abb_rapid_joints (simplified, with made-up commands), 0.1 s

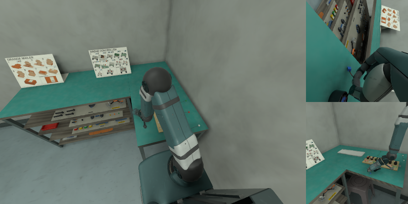R joints -18 37 133 -43 -53, 542 135 20, 55 -33 -77, 54 84 2, 0, tips 17 40 107, 19 50 108, 6 44 68. Torso joints 618. Base. Head -14 49. Camera 15 154 746, 64 -16 -75, -25 -97 0
MoveAbsJ [-17.7,36.8,132.9,-42.6,-53.3], v10, fine, tool0;
g_MoveTo 0.0;
Set_thumb [17.3,40.4,107.3];
Set_index [19.3,50.3,107.8];
Set_middle [6.5,44.3,68.3];
Set_torso [617.6];
Set_base [0.0,0.0,0.0];
Set_head [-14.4,49.0];

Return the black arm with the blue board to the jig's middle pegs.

MoveAbsJ [-16.8,37.7,131.8,-43.4,-54.8], v80, fine, tool0;
Set_thumb [17.5,44.0,105.3];
Set_index [20.0,46.8,105.5];
Set_middle [6.4,44.3,68.3];
